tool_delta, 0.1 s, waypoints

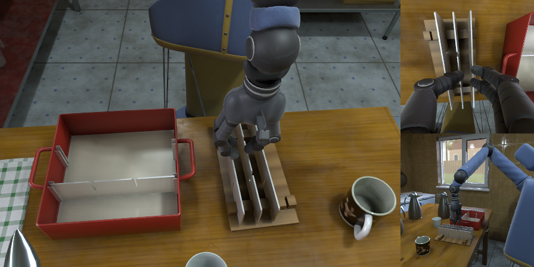R 94 592 400, -6 100 0, -100 -6 -1, 13, tips 0 -18 176, 15 17 178, -15 17 178. Camera 714, 1 81 59, 100 -1 0

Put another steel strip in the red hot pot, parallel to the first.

R497482502501500488499t500500500i500499500m500500500
